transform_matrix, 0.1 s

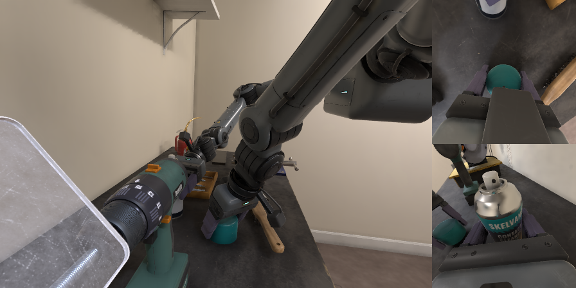R 525 208 72, 25 92 -31, 97 -26 0, 69. L 381 270 28, 32 -32 -89, -71 -71 0, 67. Camera 339 759 324, 13 -97 -21, -99 -14 5
right matrix: 0.078 0.966 0.246 0.525 0.300 -0.258 0.918 0.208 0.951 0.002 -0.310 0.072; gripper: 0.069
left matrix: 0.631 -0.707 0.319 0.381 -0.629 -0.708 -0.323 0.270 0.454 0.003 -0.891 0.028; gripper: 0.067

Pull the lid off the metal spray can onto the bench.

right matrix: 0.080 0.966 0.247 0.525 0.300 -0.259 0.918 0.208 0.951 0.001 -0.310 0.073; gripper: 0.059
left matrix: 0.631 -0.707 0.319 0.381 -0.629 -0.707 -0.323 0.271 0.454 0.003 -0.891 0.023; gripper: 0.057
